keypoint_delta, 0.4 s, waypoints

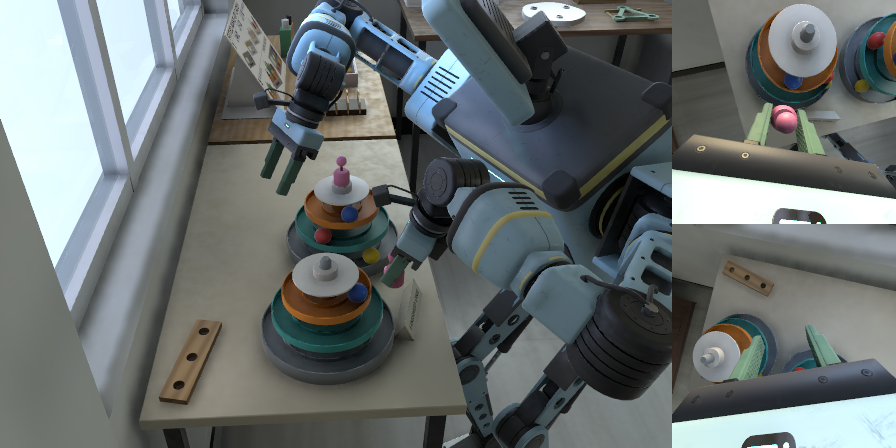R -122 617 998, -43 87 -24, -50 0 87, 58. L 84 664 790, -39 91 16, 38 0 92, 32. Base. Camera 1649, -1 58 81, 100 1 0

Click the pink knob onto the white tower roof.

R500500500 L437443530491500475514500534
